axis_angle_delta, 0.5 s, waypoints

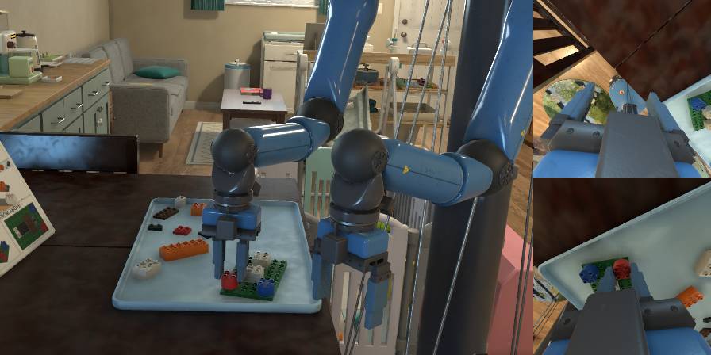R 541 -55 46, 0 0 -100, 63 -78 0, 30. L 536 218 100, 0 0 -100, 0 -100 0, 94. Base. Camera 1182 784 547, -62 -73 -29, -77 64 4

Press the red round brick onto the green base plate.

right position: -0.3 -0.2 -0.4; gripper: 1.8
left position: 0.0 0.0 0.0
base: 0.0 0.0 0.0
